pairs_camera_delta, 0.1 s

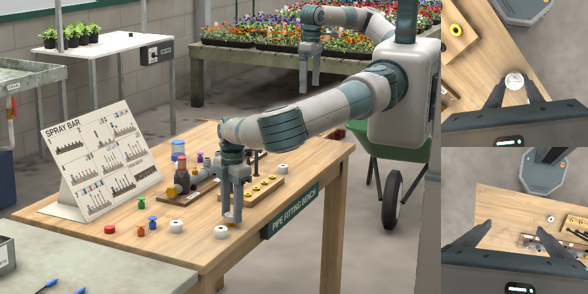R 327 -224 2553, 0 95 31, -44 28 -86, 128. L 32 199 2016, 0 95 31, 56 26 -79, 48. Base. Camera 842, 0 -95 -31

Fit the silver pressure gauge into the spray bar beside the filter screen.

R: position x=+0 y=+0 z=+0 | L: position x=+0 y=+1 z=+0 rotation rx=+0.0 ry=+0.1 rz=+0.0 grip=-10 | base forward=+0 left=+0 turn_left=+0.0
